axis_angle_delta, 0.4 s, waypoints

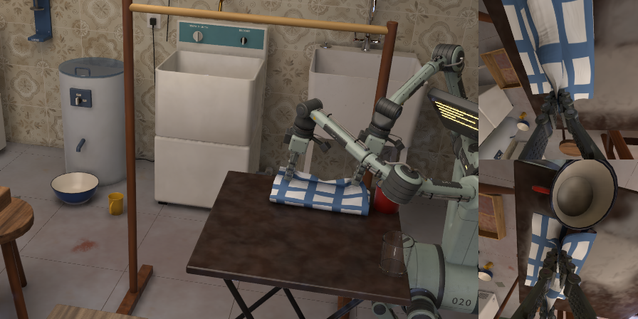R 461 161 860, 24 -1 -97, 0 100 -1, 4. L 668 169 854, 17 -19 -97, 0 98 -19, 5. Camera 584 1843 1664, 13 -90 -42, -98 -17 6

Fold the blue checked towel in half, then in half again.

right position: -0.2 -1.3 -0.8; rotation: -0.99 0.12 0.00 1.9; gripper: 0.5
left position: -0.1 -1.5 -0.8; rotation: -1.00 0.04 0.01 1.6; gripper: 0.7
